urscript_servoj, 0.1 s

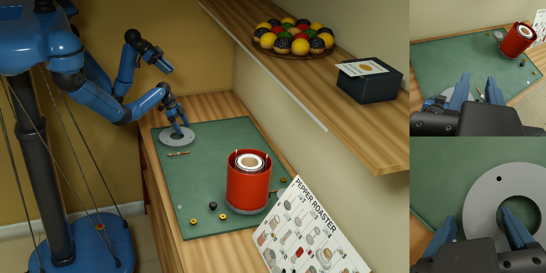R joints -42 34 60 -29 -91 82, 570 85 32, 36 -32 -88, -66 -75 0, 74. L joints -7 22 143 32 -111 0, 502 53 374, 61 -58 -54, -62 -78 13, 28. Torso joints 716. Base. Camera 157 -1654 1156, 24 80 -55, 96 -28 1
servoj([-0.7377, 0.5940, 1.0551, -0.5001, -1.5878, 1.4377]) # right
rq_move(54) # right
servoj([-0.1179, 0.3880, 2.4965, 0.5669, -1.9347, -0.0041]) # left
rq_move(179) # left
set_torso([0.716])
set_base([0.000, 0.000, 0.0000])

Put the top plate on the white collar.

servoj([-0.7386, 0.5880, 1.0664, -0.5027, -1.5913, 1.4333]) # right
rq_move(130) # right
servoj([-0.1180, 0.3880, 2.4973, 0.5670, -1.9353, -0.0038]) # left
set_base([0.000, 0.000, -0.0004])
